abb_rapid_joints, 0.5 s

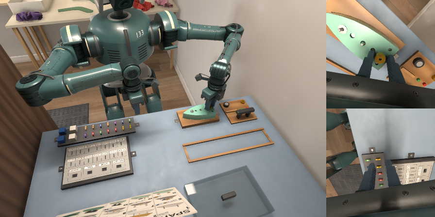R joints 97 25 -86 113 -81 94 -1, 359 -42 152, -1 -1 -100, 100 0 -1, 23. L joints 85 70 -88 117 87 -88 -114, 394 304 74, 0 0 -100, -32 95 0, 29. Torso joints 376. Base. Camera 893 -123 743, -63 24 -74, 35 94 0
T_ROB_R: MoveAbsJ [96.8,24.5,-86.0,113.5,-81.2,94.0,-0.5], vmax, fine, tool0;
T_ROB_R: g_MoveTo 22.7;
T_ROB_L: MoveAbsJ [85.1,69.5,-88.2,117.3,87.0,-88.3,-113.9], vmax, fine, tool0;
T_ROB_L: g_MoveTo 29.3;
Set_torso [376.3];
Set_base [0.0,0.0,0.0];

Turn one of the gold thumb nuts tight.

T_ROB_R: MoveAbsJ [97.0,24.5,-85.9,113.4,-80.9,94.2,-0.6], vmax, fine, tool0;
T_ROB_L: MoveAbsJ [86.3,69.4,-89.1,117.0,87.7,-88.2,-50.9], vmax, fine, tool0;
Set_torso [374.2];
Set_base [0.1,0.1,0.0];
